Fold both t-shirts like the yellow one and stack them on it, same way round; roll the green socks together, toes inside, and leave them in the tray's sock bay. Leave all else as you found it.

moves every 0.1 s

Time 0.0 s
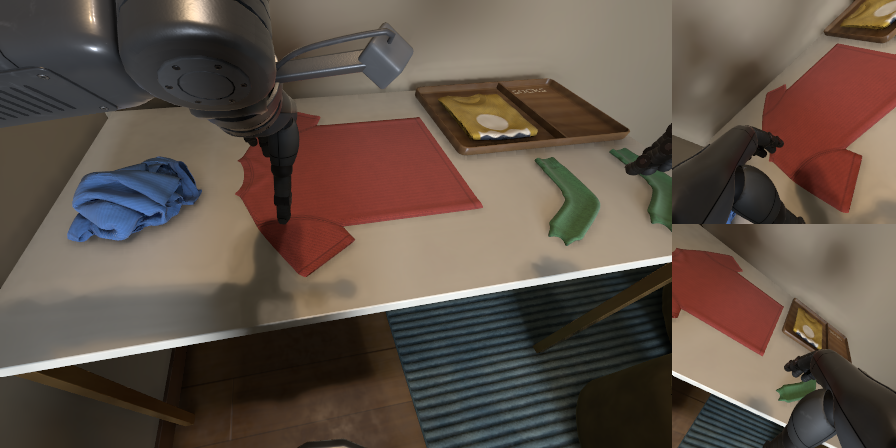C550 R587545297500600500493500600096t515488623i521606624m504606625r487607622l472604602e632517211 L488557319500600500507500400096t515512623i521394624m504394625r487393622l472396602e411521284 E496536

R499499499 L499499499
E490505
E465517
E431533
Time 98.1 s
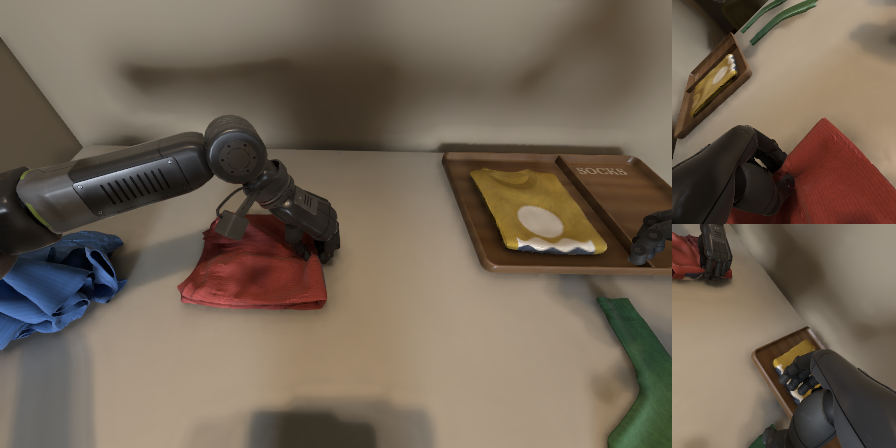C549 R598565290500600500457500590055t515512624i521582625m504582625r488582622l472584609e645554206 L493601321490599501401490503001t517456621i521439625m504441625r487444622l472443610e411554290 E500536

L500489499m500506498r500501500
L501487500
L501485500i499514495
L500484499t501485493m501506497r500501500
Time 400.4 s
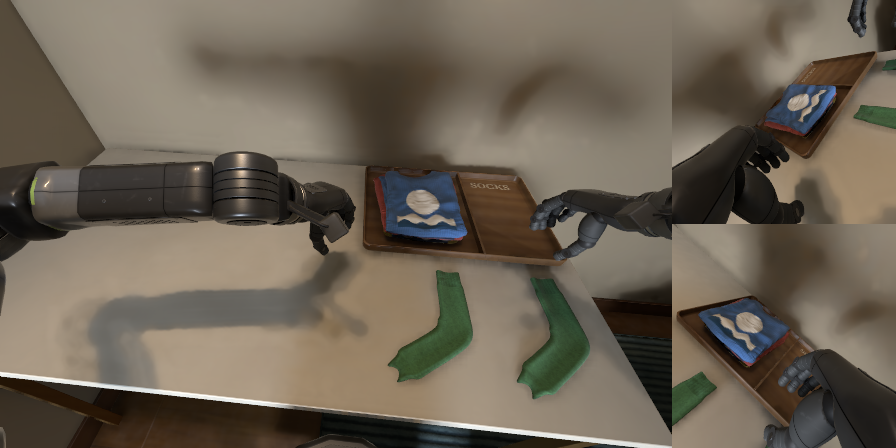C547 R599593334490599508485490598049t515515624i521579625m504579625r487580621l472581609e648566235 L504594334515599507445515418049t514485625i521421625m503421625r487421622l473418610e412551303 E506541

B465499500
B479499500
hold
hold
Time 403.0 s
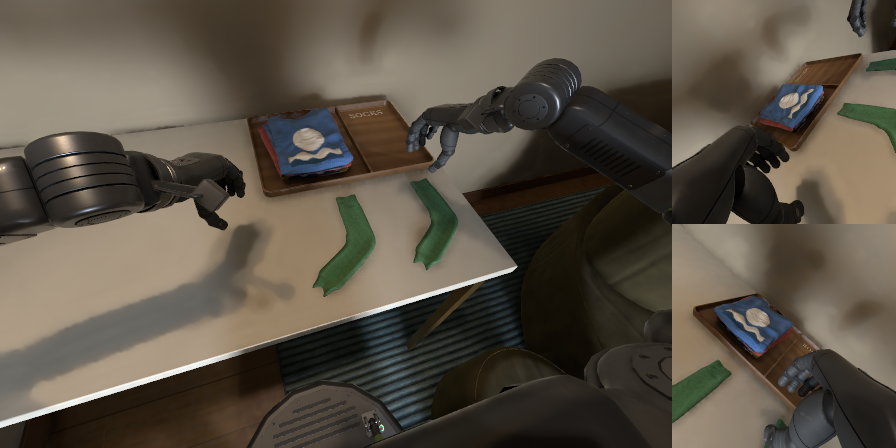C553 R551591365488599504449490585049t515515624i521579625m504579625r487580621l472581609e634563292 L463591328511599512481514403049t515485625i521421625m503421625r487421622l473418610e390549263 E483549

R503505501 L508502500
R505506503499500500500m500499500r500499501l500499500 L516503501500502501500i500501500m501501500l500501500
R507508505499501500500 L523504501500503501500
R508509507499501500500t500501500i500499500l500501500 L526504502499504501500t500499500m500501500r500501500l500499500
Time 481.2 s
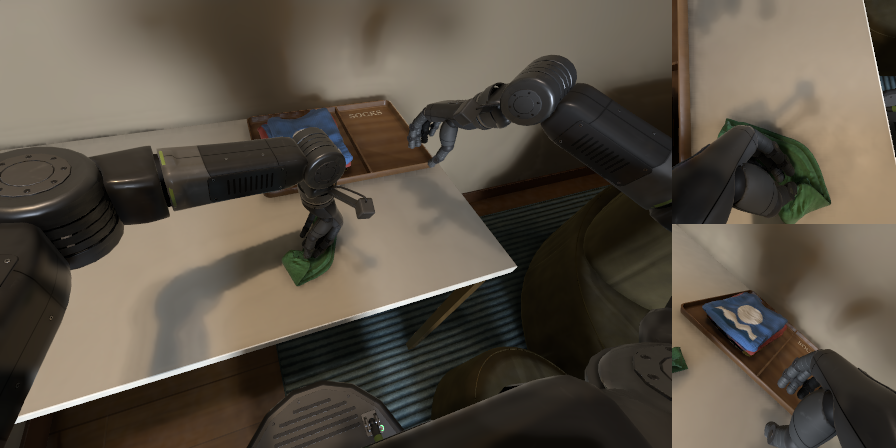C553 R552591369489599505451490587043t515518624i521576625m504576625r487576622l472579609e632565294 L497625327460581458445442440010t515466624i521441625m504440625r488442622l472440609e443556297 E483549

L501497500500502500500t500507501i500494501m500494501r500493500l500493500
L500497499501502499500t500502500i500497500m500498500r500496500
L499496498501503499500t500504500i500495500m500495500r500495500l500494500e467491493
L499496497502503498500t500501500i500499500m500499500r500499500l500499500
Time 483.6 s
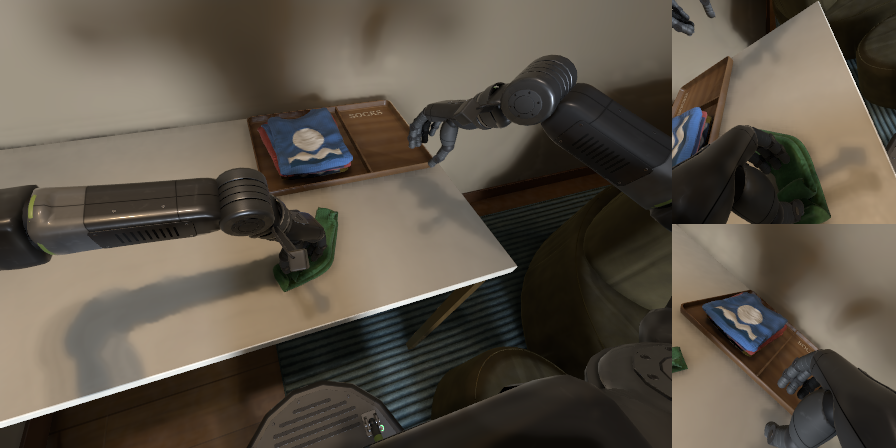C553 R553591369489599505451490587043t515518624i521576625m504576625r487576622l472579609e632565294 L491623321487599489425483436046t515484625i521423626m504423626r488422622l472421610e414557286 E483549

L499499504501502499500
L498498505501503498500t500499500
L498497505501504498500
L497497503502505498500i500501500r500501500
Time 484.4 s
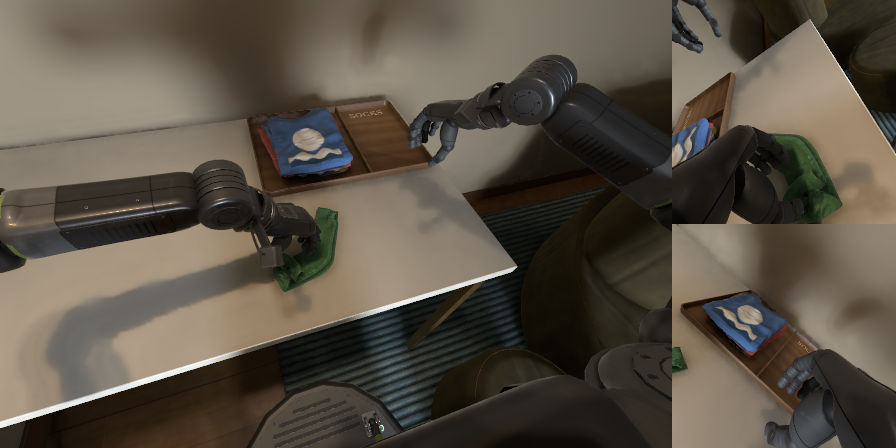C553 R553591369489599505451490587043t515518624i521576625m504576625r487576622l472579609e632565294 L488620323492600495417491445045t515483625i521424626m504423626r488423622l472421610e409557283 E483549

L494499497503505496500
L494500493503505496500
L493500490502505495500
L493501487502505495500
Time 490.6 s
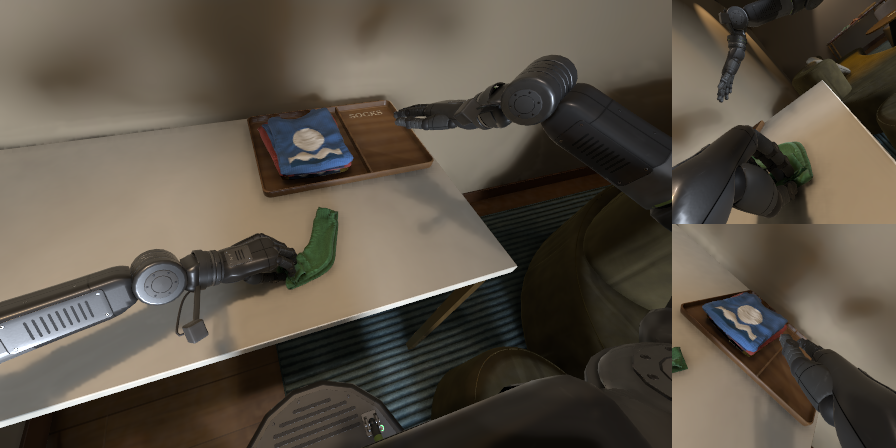C553 R553591369489599505451490587031t559601576i526641600m504651605r483638604l461620587e633565294 L484630317542588522422548460005t515463624i521444625m504441625r488447622l472446609e391578255 E483549

Rt494479512i490445530m500430520r502454517l501483511
Rt483465511i493420523m501401487r505413496l509440512
Rt470457501i497430507m502421457r507416459l515423483
Rt473465495i500461498m501463456r506452451l513442463
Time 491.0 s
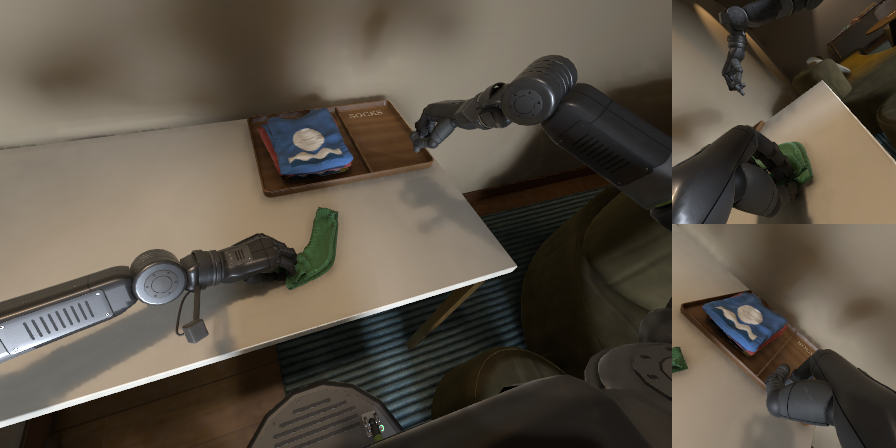C553 R553591369489599505451490587000t536561587i516557627m505547590r489543588l471547588e633565294 L484630317542588522422548460005t515463624i521444625m504441625r488447622l472446609e391578255 E483549

Rt480476494i500488498m501492479r502488469l509478463
Rt491490496i500498500l504497485
Rt495497497i500497499m500500495r500500494l502500494
Rt498499498i501495499l500501497
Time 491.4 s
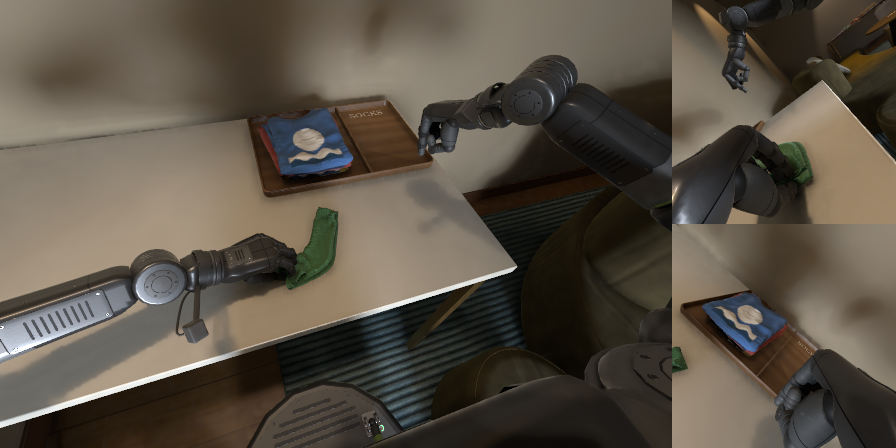C553 R553591369489599505451490587000t522545582i517551625m506544576r490540568l478538562e633565294 L484630317542588522422548460005t515463624i521444625m504441625r488447622l472446609e391578255 E483549

Rm500500497 L509498498497499502500t500496499i500502499m500502499
Rl500500499 L510497497495499505500t501489496i500506498m500504498
L511497498495499505500t502482493i500509497m500505498e491485494
L509499497496499503500t502483493i500509497e490492488
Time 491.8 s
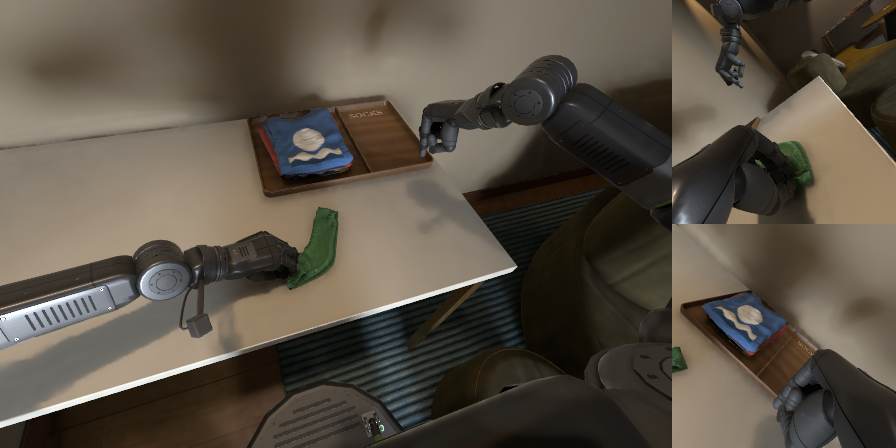C553 R553591369489599505451490587000t521544581i518547624m506544575r490540566l478539560e632565294 L484629317537591519419542459000t516459622i521445625m504443624r488447622l472446609e392573259 E483549

hold
Lm500504498
hold
Lt501484494
hold
Li498510496r500501500l500501500
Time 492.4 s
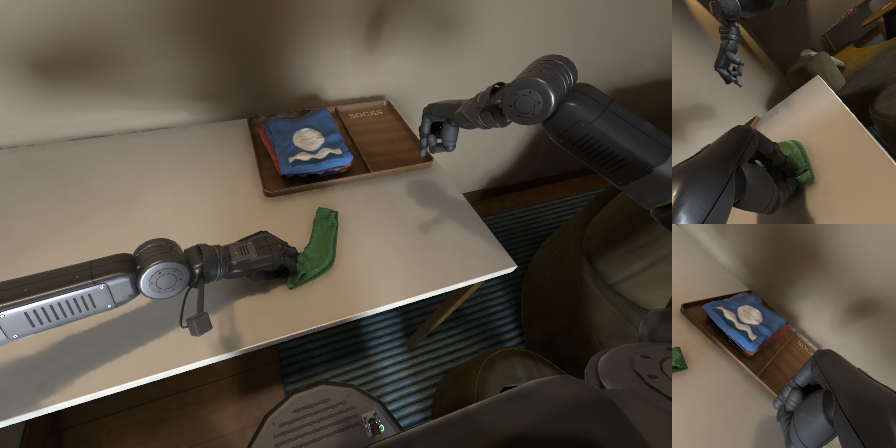C553 R553591369489599505451490587000t521544581i518547624m506544575r490540566l478539560e632565294 L484629317537591519419541458000t516458623i521444625m504443624r488448622l472446609e392572260 E483549

Li498511496m501505498
R501504499
R496508497501498500500
R490512494504496501500 Lt502484493
R485515492505495502500
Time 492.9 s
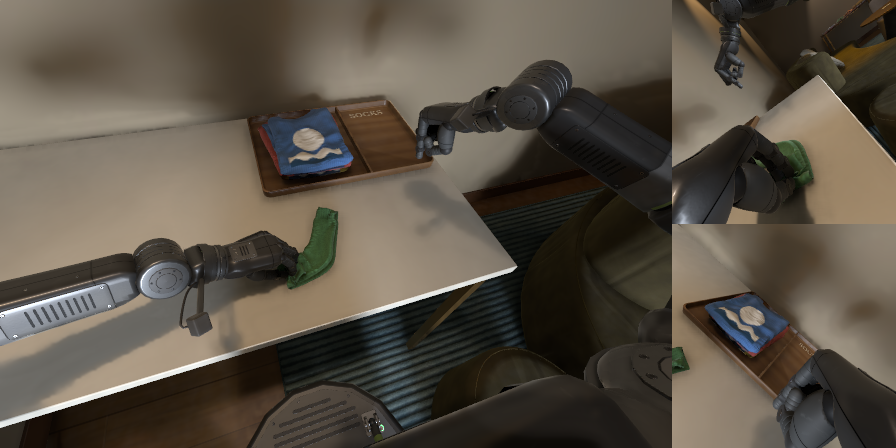C553 R550593368489599508449488585000t521544581i518547624m506544575r490540566l478539560e633566293 L484629317537591519419541458000t515458623i520444625m504443624r488448622l472447609e392572260 E483549

R485516491506495503500 L508499496
R483517490506495503500
R483518489507495503500
R481518488507495503500
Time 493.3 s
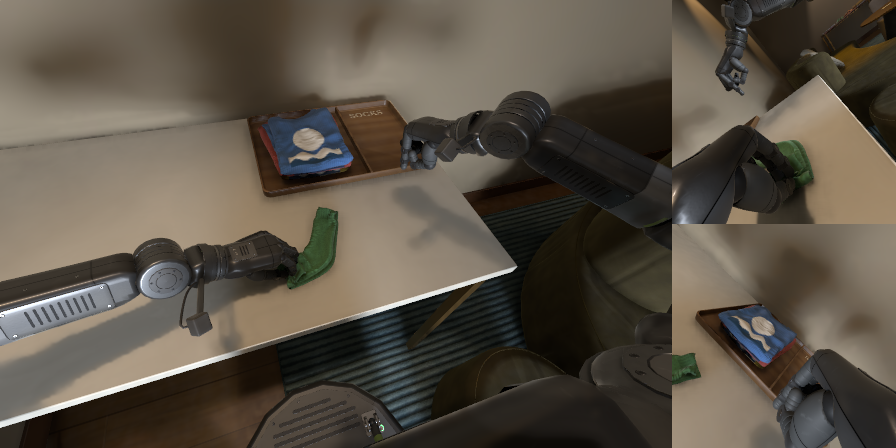C553 R543598365485598516445478581000t521544581i518547624m506544575r490540566l478539560e633568292 L484629317537591519419541458000t515458623i520444625m504443624r488448622l472447609e392572260 E483549

R481518488507495503500
R480518487507495504500
R480518486506495504500e483525513
R479518485506496504500
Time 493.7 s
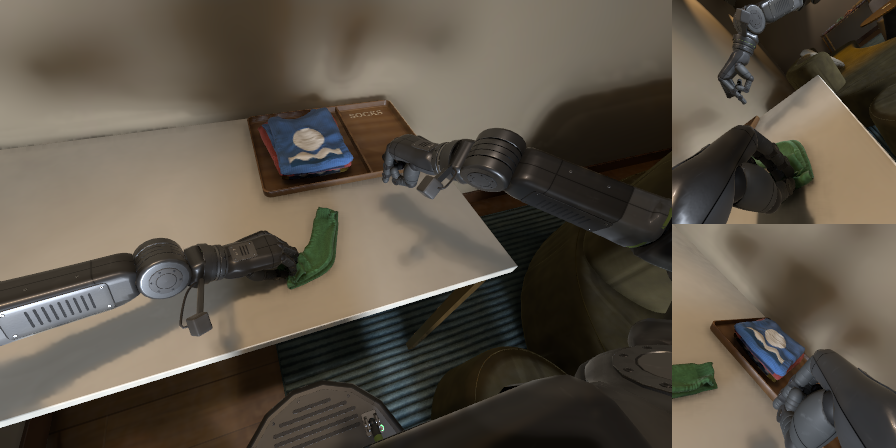C553 R534604360479595525441468574000t521544581i518547624m506544575r490540566l478539560e633571291 L484629317537591519419541458000t515458623i520444625m504443624r488448622l472447609e392572260 E483549

R479517485506497504500
R479516484506498505500
R480515484505499505500
R480515481505500505500
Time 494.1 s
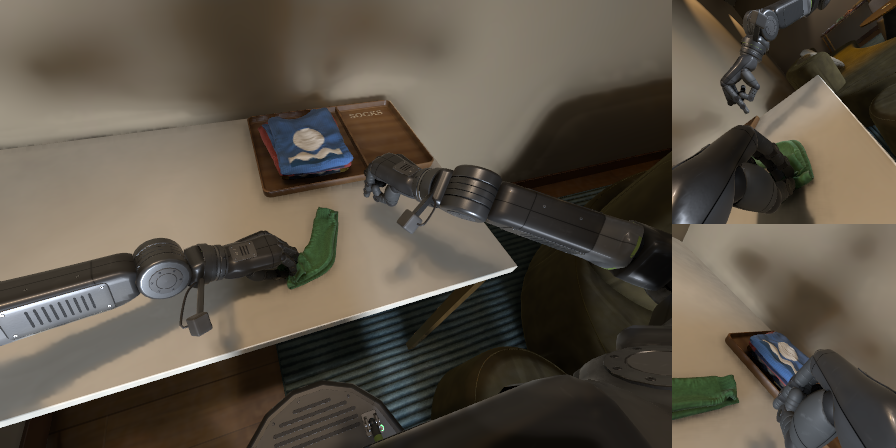C553 R524609354473591532441458569000t521544581i518547624m506544575r490540566l478539560e630579290 L484629317537591519419541459000t515458623i520444625m504443624r488448622l472447609e392572260 E483549

R480514479506501505500
R481514476506501505500
R483513475505502504500
R484513472505502504500
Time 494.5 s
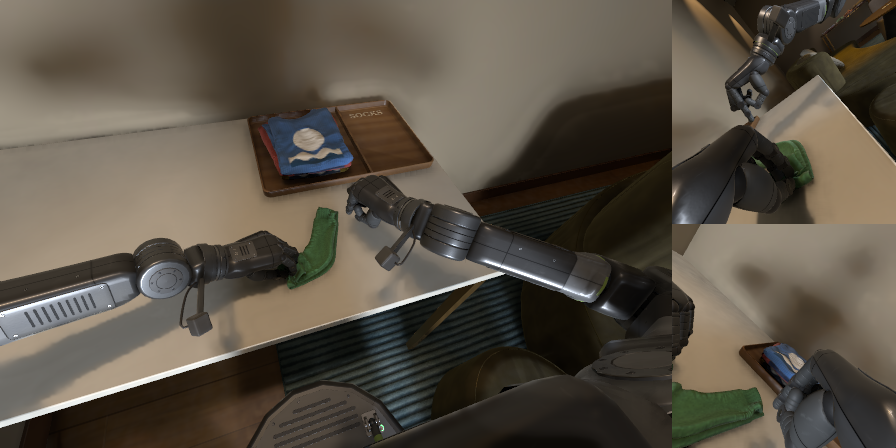C553 R515613344468586538445450566000t521544581i518547624m506544575r490540566l478539560e626592286 L484629317537591519419541459000t515458623i520444625m504443624r488448622l472447609e392572260 E483549

R485512471505502504500
R486512471504501503500
R487511472503502502500
R488510473e461540493
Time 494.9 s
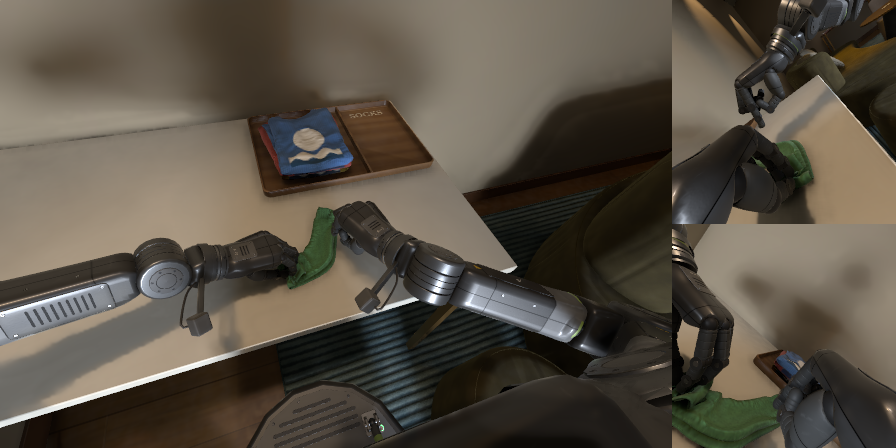C553 R508616333465583544448444564000t521544581i518547624m506544575r490540566l478539560e620603278 L484629318537591519419541459000t515458623i520444625m504443624r488448622l472447609e392572260 E483549

R489510474500502501500e459538493
R490509476500503501500e457539491
R491509476500505500500e453541487
R492508477500506500500
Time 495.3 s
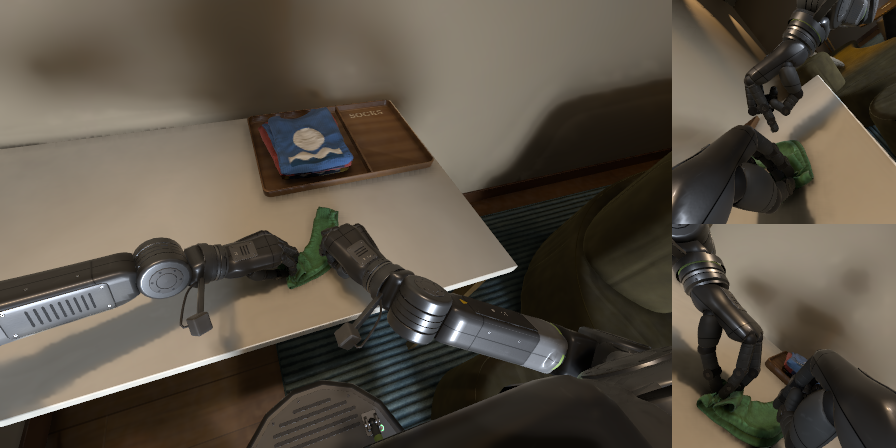C553 R503619322466582546451443566000t521544581i518547624m506544575r490540566l478539560e614612272 L484629317537591519419541459000t515458623i520444625m504443624r488448622l472447609e392572260 E483549

R493507477500507500500
R494507479500507500500
R495506480500507500500
R496506481500507500500
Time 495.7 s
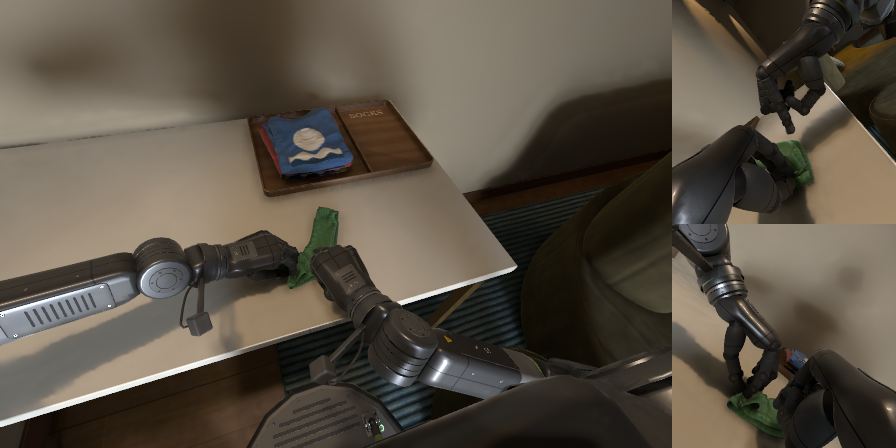C553 R499620313471582549457443570000t521544581i518547624m506544575r490540566l478539560e606620263 L484629318537591519419541459000t515458623i520444625m504443624r488448622l472447609e392572260 E483549

R497505483500506500500
R499505490
hold
hold
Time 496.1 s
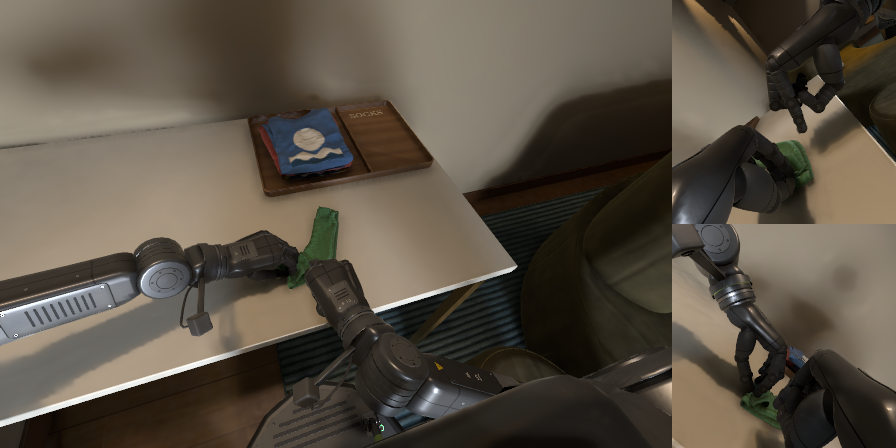C553 R498620308473582550461443572000t521544581i518547624m506544575r490540566l478539560e601623257 L484629318537591519419541459000t515458623i520444625m504443624r488448622l472447609e392572261 E483549

hold
L509498496496498503500
L509497497496498506500e491484492
L510496498495498509500e492481496
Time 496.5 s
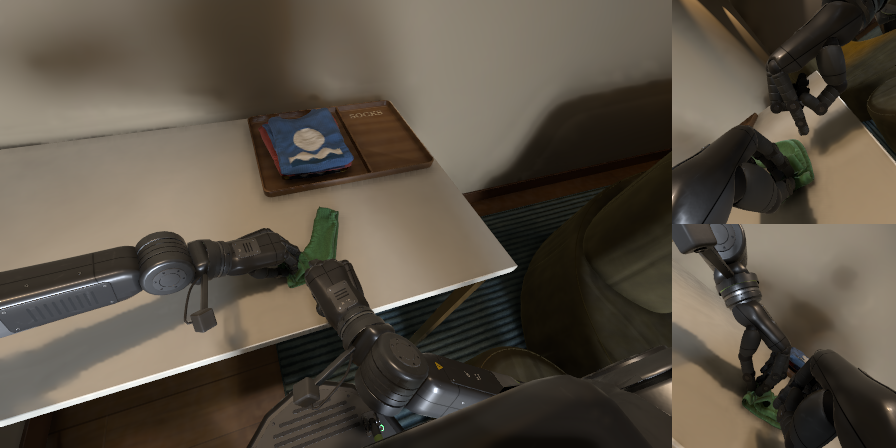C553 R498620308473582550460443572000t521544581i518547624m506544575r490540566l478539560e601623257 L485628318532593517417536457000t515458623i520444625m504443624r488448622l472447609e393570263 E483549

R503504501 L509498498494498510500e493483496
L508497499494499511500
L506496501494499511500
L506496502494498512500
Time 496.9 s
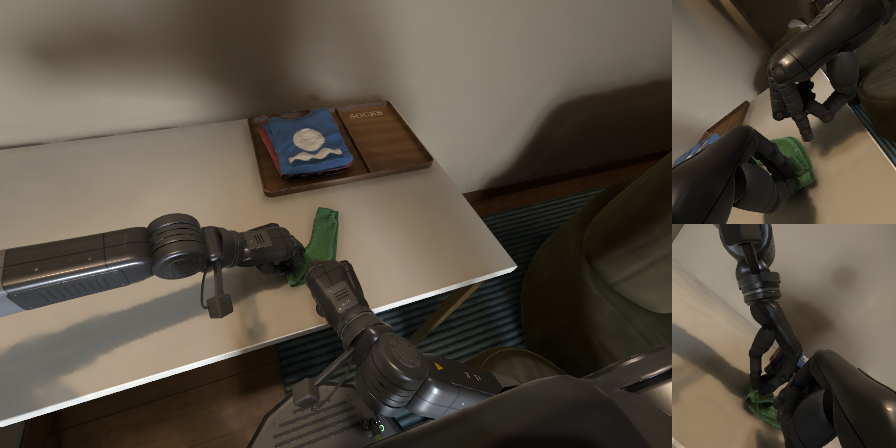C553 R498620308473582550460443572000t521544581i518547624m506544575r490540566l478539560e601623257 L486626318518598510415520452000t515458623i520444625m504443624r488448622l472447609e396565269 E483549

L506496503493497513500
L507496504493497513500
L507496504492497513500
L508497504492497513500
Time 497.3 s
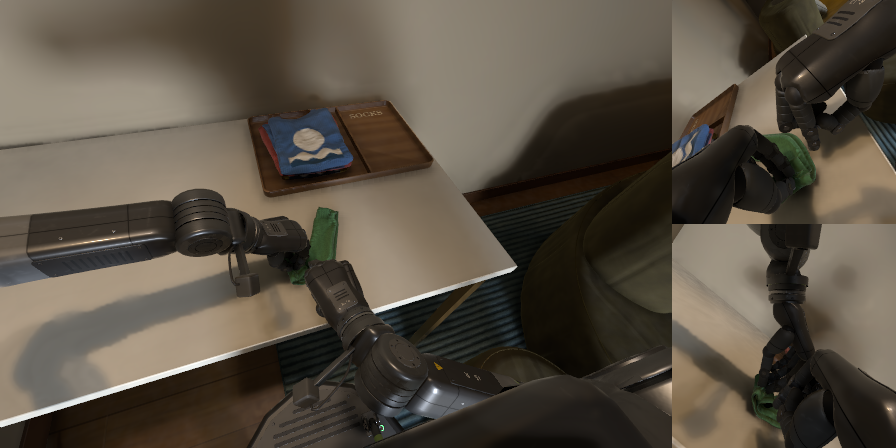C553 R498620308473582550460443572000t521544581i518547624m506544575r490540566l478539560e601623257 L487624319500600500415500447000t515458623i520444625m504443624r488448622l472447609e403560277 E483549

L508497505492497512500
L508499506492497512500e501483503
L508500506492496511500e502484503
L508501507493496511500
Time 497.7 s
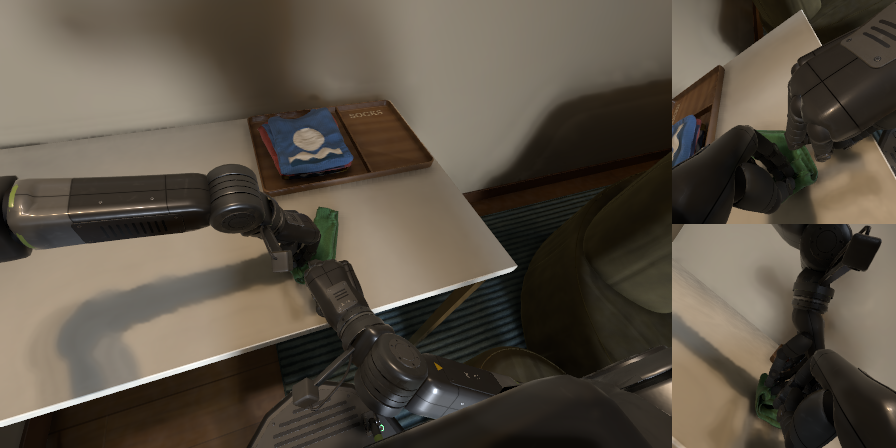C553 R498620308473582550460443572000t521544581i518547624m506544575r490540566l478539560e601623257 L489623320486599490419483445000t515458623i520444625m504443624r488448622l472447609e413553286 E483549

L507502507493496510500
L507503506494496509500
L507502506494495508500
L507502506495495507500
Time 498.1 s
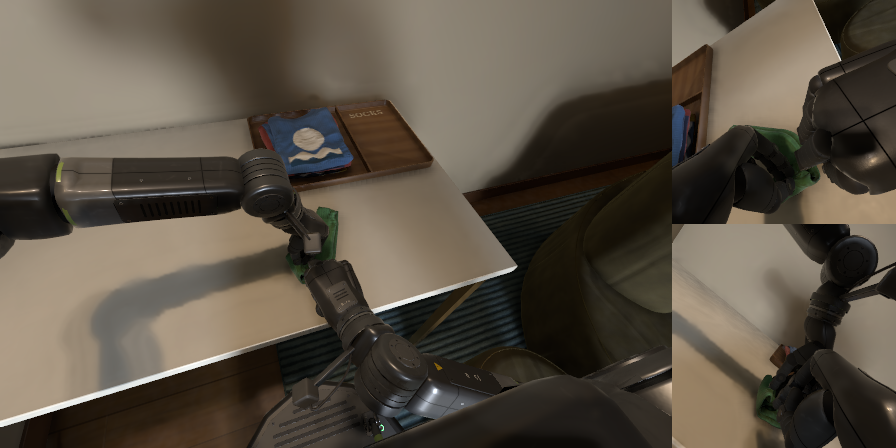C553 R497620308473582550460443572000t521544581i518547624m506544575r490540566l478539560e601623257 L492623322474594479426466442000t515458623i520444625m504443624r488448622l472447609e422550291 E483549

L506503506495496506500r500501500
L504503504497498504500
L502502503499499502500
hold
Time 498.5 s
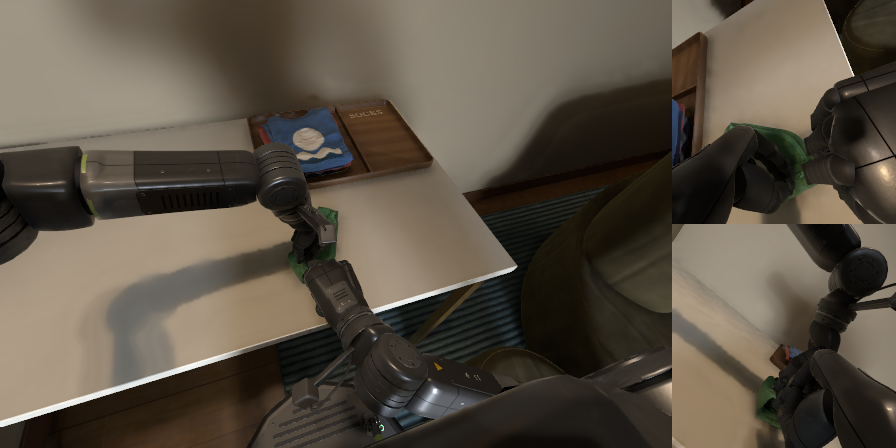C553 R497620308473582550460443572000t521544581i518547624m506544575r490540566l478539560e601623257 L492623323470592475430461441000t515458623i520444625m504443624r488449622l472447609e427550293 E483549

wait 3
L500502502
L500502503
hold
hold
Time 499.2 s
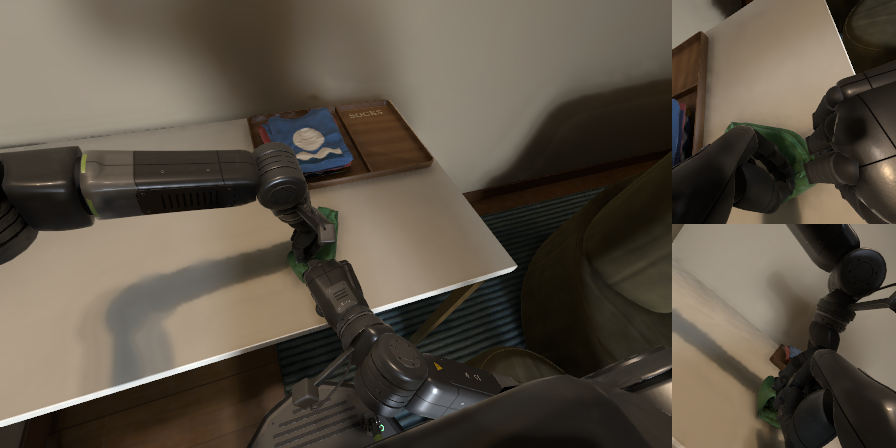C553 R497620308473582550460443572000t521544581i518547624m506544575r490540566l478539560e601623257 L492623323470592475430461440000t515458623i520444625m504443624r488449622l472447609e427550293 E483549

L501502502
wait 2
L502502502499499501500
L503502503498498502500
L505502505497497503500
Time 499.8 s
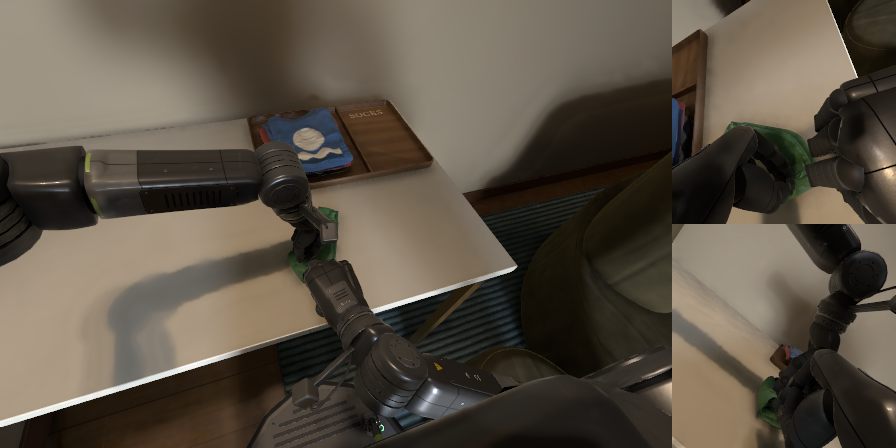C553 R497620308473582550460443572000t521544581i518547624m506544575r490540566l478539560e601623257 L493623323469592474431460440000t515458623i520444625m504443624r488449622l472447609e428550294 E483549

L506502506497496504500
L506503506496496505500i500511496
L505504507495495505500
L505505508495495505500
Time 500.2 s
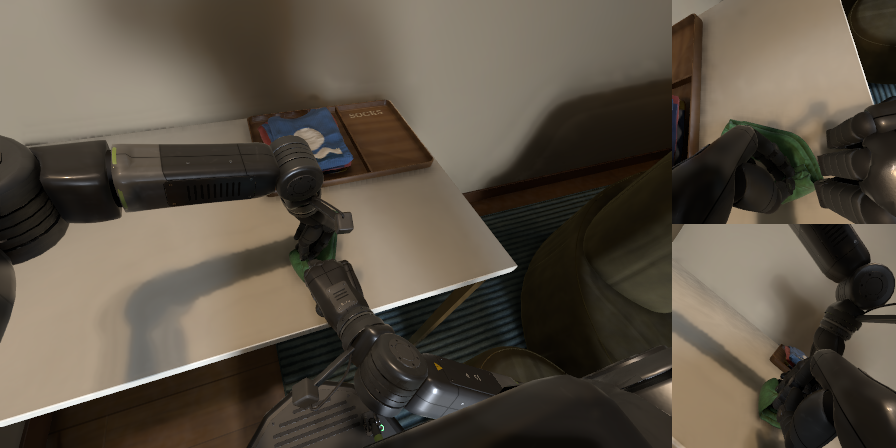C553 R497620308473582550460443572000t521544581i518547624m506544575r490540566l478539560e601623257 L494624325466588467437452439000t515458623i521444625m504443624r488449622l472447609e434550296 E483549

L506506508496495505500
L506507507496495505500
L505508507496495504500
L505508507496496503500
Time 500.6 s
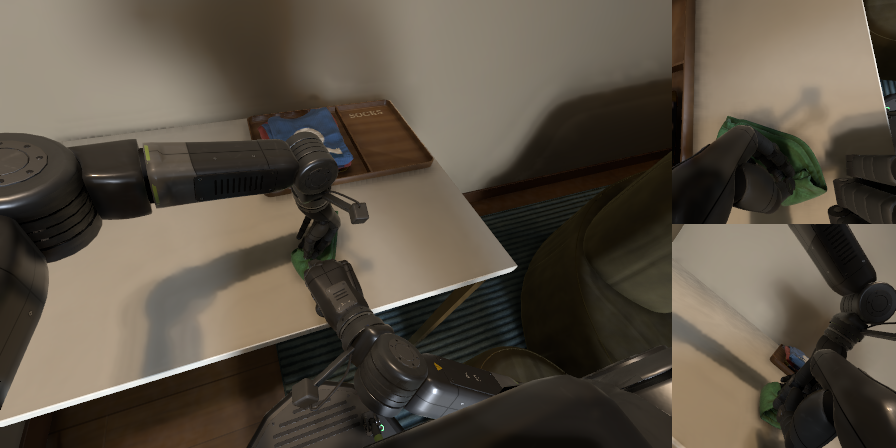C553 R497620308473582550460443572000t521544581i518547624m506544575r490540566l478539560e600623257 L496626327463584459445445438000t515458623i521445625m504443624r488449622l472447609e441552297 E483549

L504508506497497503500
L503506505498498502500
L502504503499499501500
hold
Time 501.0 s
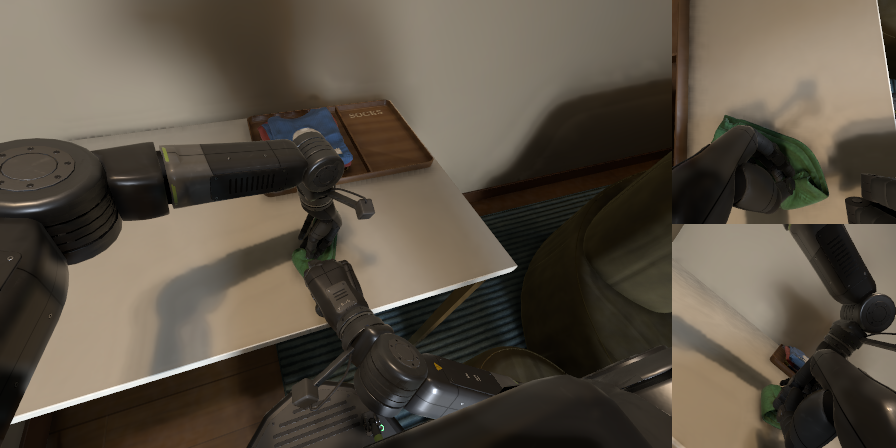C553 R497620308473582550460443572000t521544581i518547624m506544575r490540566l478539560e600623257 L497627328462581455448442438000t515458623i521445625m504444624r488449622l472447609e444554298 E483549

L501502502
hold
R503504502500501501500
R502504503500503501500
R501504503500505500500
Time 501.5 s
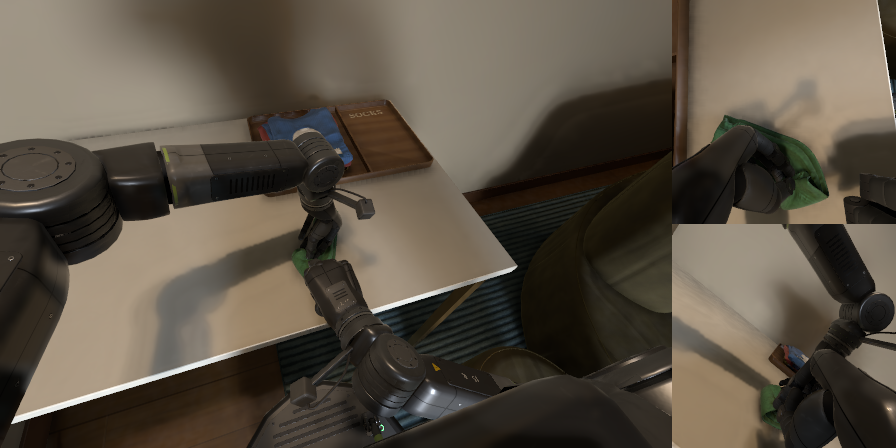C553 R497620308474582551463443573000t521544581i518547624m506544575r490540566l478539560e600624256 L497627328462581455448442438000t515458623i521445625m504444624r488449622l472447609e444554298 E483549

R501503504500507500500e457517494
R501503504500507500500
R500503506500508500500
R500503506500509500500
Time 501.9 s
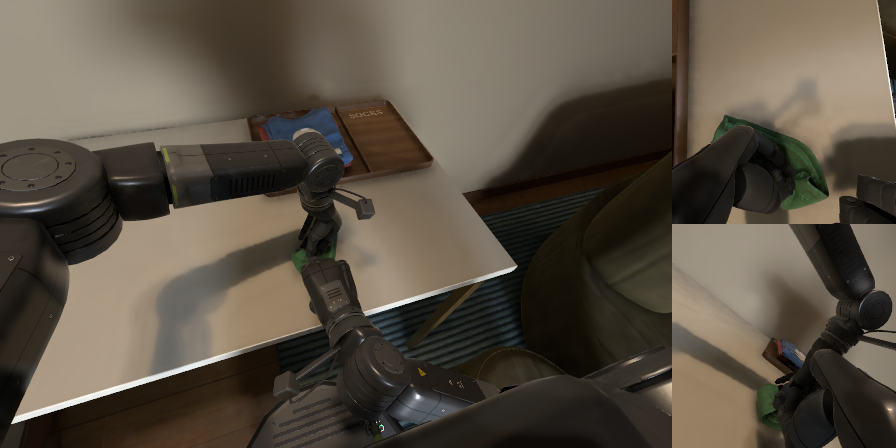C553 R496620310479582553470443576000t521544581i518547624m506544575r490540566l478539560e594626254 L497627328462581455448442438000t515458623i521445625m504444624r488449622l472447609e444554298 E483549

R499503507500509500500
R499503507500509500500
R499503508500510500500
R498503509500510500500
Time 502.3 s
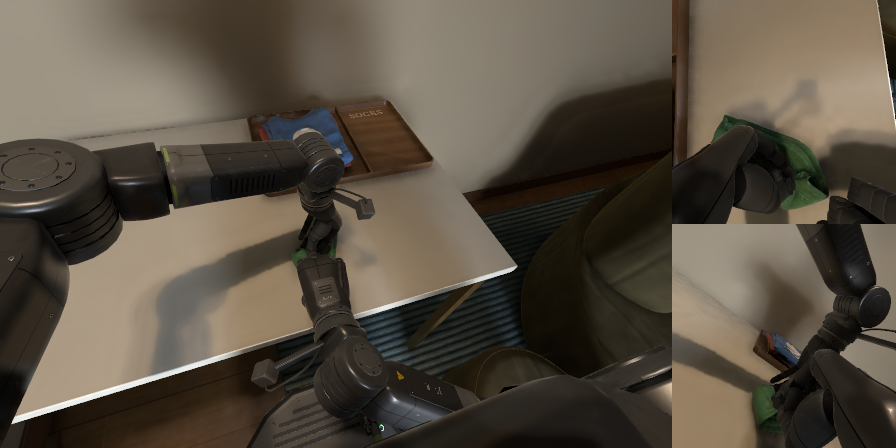C553 R495620313486582555480443580000t521544581i518547624m506544575r490540566l478539560e585629252 L497627328462581455448442438000t515458623i521445625m504444624r488449622l472447609e445554298 E483549

R497503509500510500500
R497504509500510500500
R495505509500510500500
R494506510500510500500
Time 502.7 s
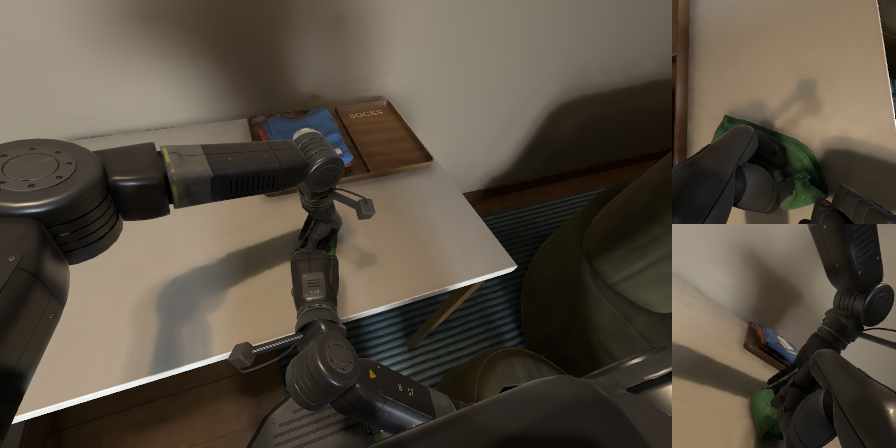C553 R493621316494582557491443582000t521544581i518547624m506544575r490540566l478539560e575631250 L497627328462581455448442438000t515458623i521445625m504444624r488449622l472447609e445554298 E483549

R494507509500509500500
R496508507499507500500e460501502
R498510504499505500500
R500512503
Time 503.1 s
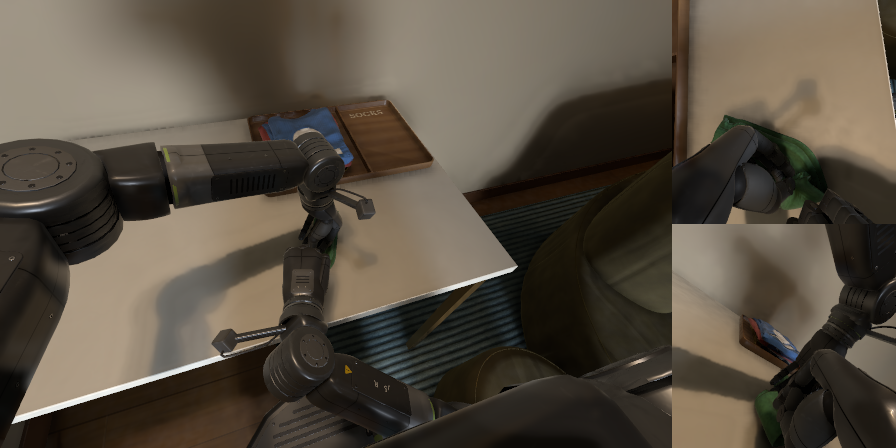C553 R491623318499582557498443582000t521544581i518547624m506544575r490540566l478539560e567632250 L497627328462581455448442438000t515458623i521445625m504444624r488449622l472447609e445554298 E483549

R501513502500501500500
R502512501500501500500
R502512501
R502511500
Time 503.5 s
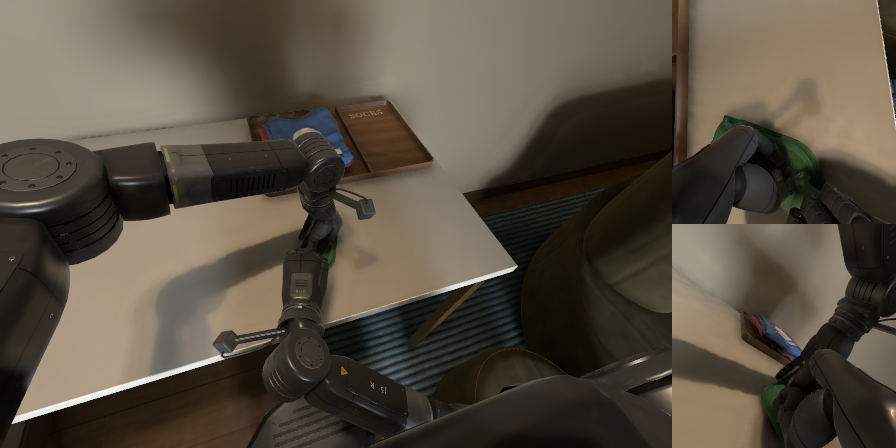C553 R491627319500582557499443582000t521544581i518547624m506544575r490540566l478539560e568632249 L497627328462581455448442438000t515458623i521445625m504444624r488449622l472447609e445554298 E483549

R502511501
R502510500
hold
hold
